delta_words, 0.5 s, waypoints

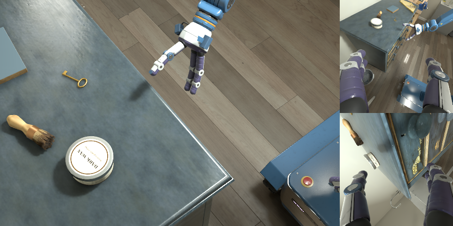R -1 1084 737, -48 54 -70, 62 77 17, 126, tips 0 -75 146, 12 73 147, -12 73 147. L 317 821 408, -66 59 47, 49 -14 86, 126, tips 0 75 145, 12 -74 147, -12 -74 147. Camera 1288, -1 86 51, 100 1 0

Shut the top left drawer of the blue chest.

R right 23 up 16 away 18 ccw 3 tipright 5t500499499i500501499m500500500 L left 1 down 1 near 1 tipaway 0
